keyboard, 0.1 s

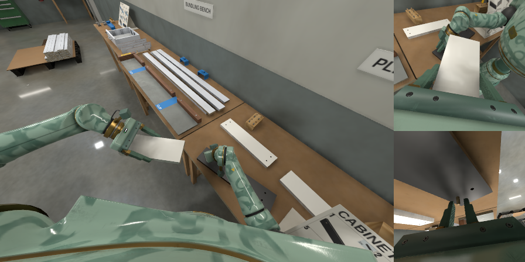R 73 633 341, -19 82 53, -93 2 -36, 22. L -164 422 247, 76 64 -12, -15 0 -99, 90. Base. Head 9 53. Camera 671, 0 79 61, 100 0 0

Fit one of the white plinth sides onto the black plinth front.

R> r5 L> x10
